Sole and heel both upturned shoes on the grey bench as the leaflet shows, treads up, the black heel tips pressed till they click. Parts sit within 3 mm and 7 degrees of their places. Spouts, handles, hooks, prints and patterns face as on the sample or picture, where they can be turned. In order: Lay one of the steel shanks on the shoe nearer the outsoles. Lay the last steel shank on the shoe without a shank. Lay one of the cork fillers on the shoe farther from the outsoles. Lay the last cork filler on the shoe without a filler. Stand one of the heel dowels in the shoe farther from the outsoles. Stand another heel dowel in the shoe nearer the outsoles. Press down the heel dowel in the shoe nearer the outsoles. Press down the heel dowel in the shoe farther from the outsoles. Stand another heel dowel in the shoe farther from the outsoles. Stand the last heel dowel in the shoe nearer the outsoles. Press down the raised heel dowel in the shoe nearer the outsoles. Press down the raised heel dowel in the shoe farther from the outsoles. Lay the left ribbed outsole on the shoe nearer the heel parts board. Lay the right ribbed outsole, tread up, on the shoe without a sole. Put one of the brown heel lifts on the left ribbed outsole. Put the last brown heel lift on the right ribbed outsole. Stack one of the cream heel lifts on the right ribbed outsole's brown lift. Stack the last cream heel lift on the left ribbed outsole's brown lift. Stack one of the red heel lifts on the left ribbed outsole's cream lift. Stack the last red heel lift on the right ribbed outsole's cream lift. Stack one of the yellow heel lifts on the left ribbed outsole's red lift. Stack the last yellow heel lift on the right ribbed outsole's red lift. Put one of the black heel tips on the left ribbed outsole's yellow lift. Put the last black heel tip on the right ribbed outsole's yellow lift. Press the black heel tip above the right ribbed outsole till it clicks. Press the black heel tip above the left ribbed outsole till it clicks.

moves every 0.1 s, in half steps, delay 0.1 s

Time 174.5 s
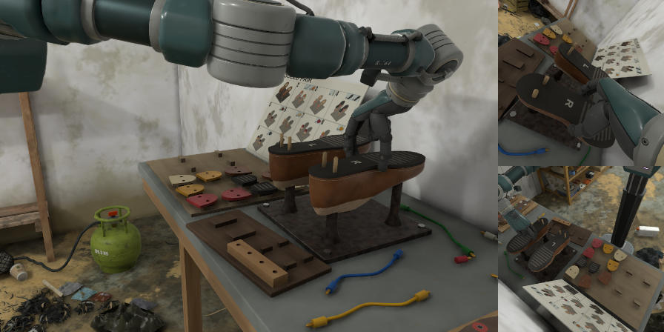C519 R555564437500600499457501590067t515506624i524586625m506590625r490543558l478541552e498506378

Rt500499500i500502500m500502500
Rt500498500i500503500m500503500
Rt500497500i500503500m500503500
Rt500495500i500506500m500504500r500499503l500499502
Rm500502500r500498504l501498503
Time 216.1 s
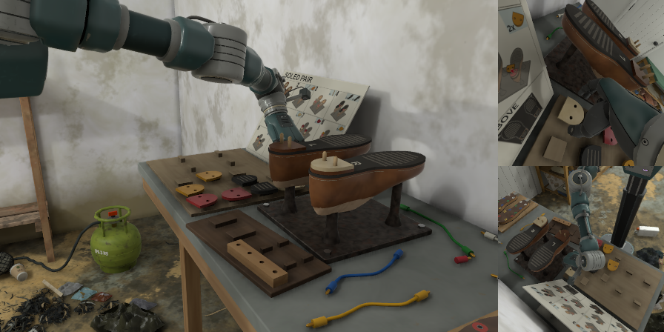C519 R525590496500600500540500408069t515505625i524588625m506589625r490540566l478539560e484516447

hold
hold
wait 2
R498510498
R498520498
R496526501
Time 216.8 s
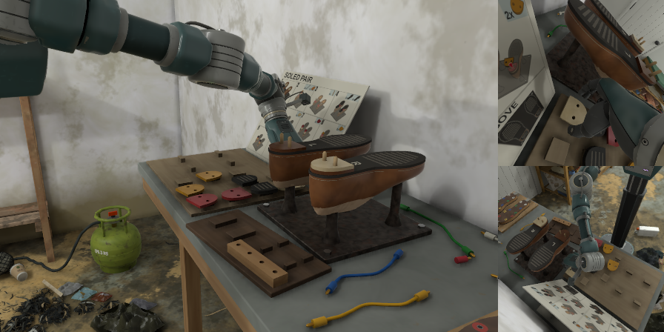C519 R525594496500600500540500408069t515505625i524588625m506589625r490540566l478539560e482519448

R496524501
R496516499
hold
hold
hold
hold
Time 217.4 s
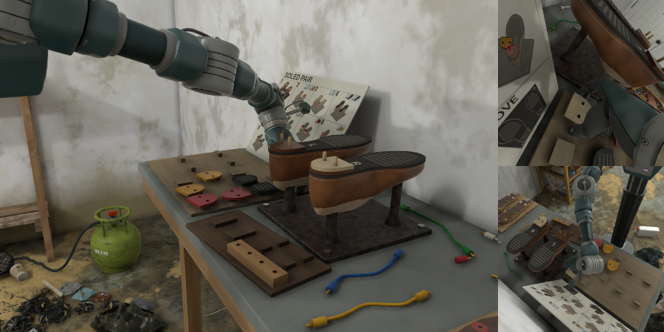C519 R525598496500600500540500408069t515505625i524588625m506589625r490540566l478539560e480521449

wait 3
Rt500504500i500495500m500495500
hold
Rt500504500i500495500m500495500
Rt500504500i500495500m500495500
Ri500495500m500495500
Rt500499500i500499500m500495500
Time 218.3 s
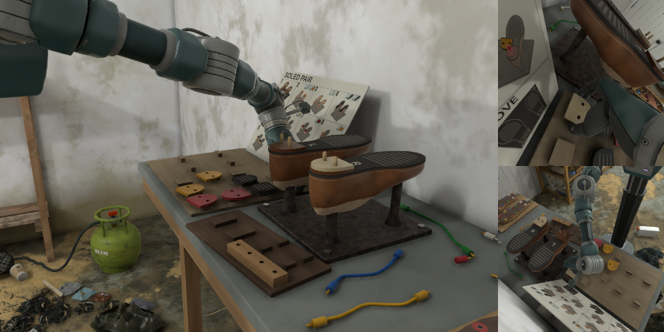C519 R525598496500600500540500408058t515509625i524582625m506583625r490540566l478539560e480521449

Rt500502500i500499500m500499500
Rt501507500i500498500m500499500r500501498l501501498
Rt501509500i499497500r500500497
R496496499m500498500r500500497l501500497
R496492499i500495500m500497500r500500497l500500498
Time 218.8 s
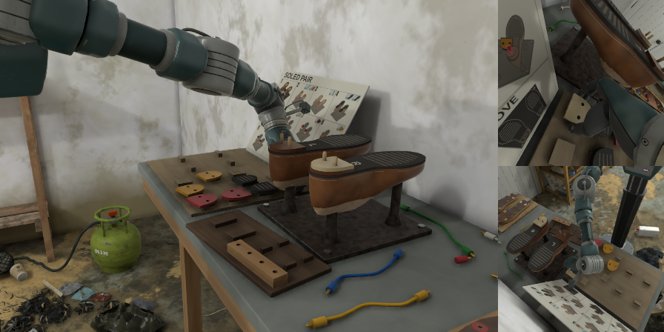C519 R525598496500600500540500408056t515510625i524581625m506581625r490540564l479540558e480521449

R498484498t500506499m500496499r500500497l500500498
R495468505r500500497l500500498
R492448512r500501498l500501498
R485424521
R482404523500498500500
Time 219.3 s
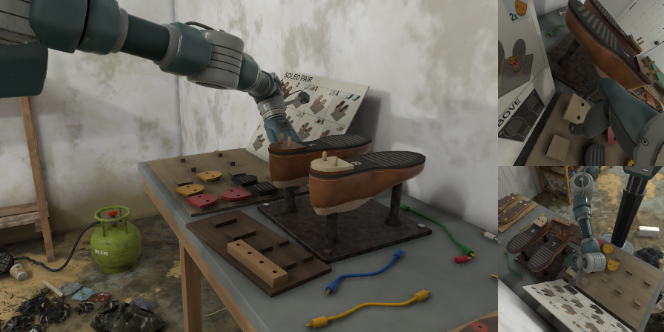C519 R524590497500600500540500408056t515509624i524580626m506580625r490540560l478540554e483518448

R481392518i499497500m500498500r500501499l500500499e518442497
R480388499500498500500e528440483
R481390475500498500500e538434461
R485400448500498500500e544420438
R488418421500498500500
